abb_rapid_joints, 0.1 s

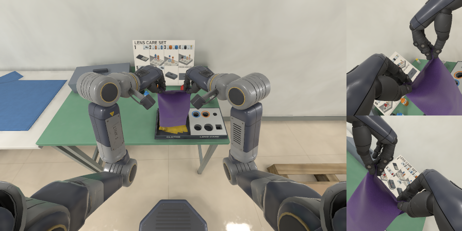R joints 5 38 -17 121 23 -92 2, 498 -53 1165, 39 23 -89, 78 44 45, 0, tips 13 40 125, 21 51 126, 4 52 125, -12 46 121, -28 89 109. L joints -10 38 0 120 -159 95 172, 497 46 1167, 38 -25 -89, -75 48 -45, 0, tips 16 -41 125, 23 -53 127, 4 -51 126, -12 -48 121, -28 -49 109. Torso joints 644. Base. Head 0 52. Camera 109 0 1499, 62 0 -79, 0 -100 0
T_ROB_R: MoveAbsJ [4.6,38.5,-17.1,121.1,23.5,-92.0,2.0], vmax, fine, tool0;
T_ROB_R: g_MoveTo 0.0;
T_ROB_R: Set_thumb [13.5,39.8,125.0];
T_ROB_R: Set_index [21.0,50.7,125.7];
T_ROB_R: Set_middle [4.3,52.3,125.1];
T_ROB_R: Set_ring [-12.3,46.1,120.7];
T_ROB_R: Set_little [-27.9,88.5,109.4];
T_ROB_L: MoveAbsJ [-9.9,37.7,-0.1,120.2,-159.5,95.3,171.6], vmax, fine, tool0;
T_ROB_L: g_MoveTo 0.0;
T_ROB_L: Set_thumb [16.2,-41.0,125.0];
T_ROB_L: Set_index [22.6,-53.3,126.5];
T_ROB_L: Set_middle [3.9,-50.9,125.7];
T_ROB_L: Set_ring [-12.2,-47.6,120.5];
T_ROB_L: Set_little [-27.8,-49.1,109.5];
Set_torso [644.1];
Set_base [0.0,0.0,0.0];
Set_head [0.0,51.6];

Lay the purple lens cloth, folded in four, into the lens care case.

T_ROB_R: MoveAbsJ [5.3,36.0,-17.4,121.3,23.6,-90.3,0.0], vmax, fine, tool0;
T_ROB_R: g_MoveTo 0.5;
T_ROB_R: Set_thumb [16.5,57.4,118.6];
T_ROB_R: Set_index [19.9,40.4,121.7];
T_ROB_R: Set_middle [4.5,48.3,123.2];
T_ROB_R: Set_ring [-12.4,46.2,120.7];
T_ROB_R: Set_little [-27.6,89.4,109.5];
T_ROB_L: MoveAbsJ [-9.2,35.8,0.6,119.2,-156.0,93.4,168.6], vmax, fine, tool0;
T_ROB_L: Set_thumb [16.2,-58.2,118.4];
T_ROB_L: Set_index [20.5,-41.5,122.1];
T_ROB_L: Set_middle [4.1,-46.8,124.0];
T_ROB_L: Set_ring [-12.1,-48.0,121.4];
T_ROB_L: Set_little [-27.7,-49.0,109.5];
Set_base [-0.1,0.3,0.0];
Set_head [0.1,51.5];
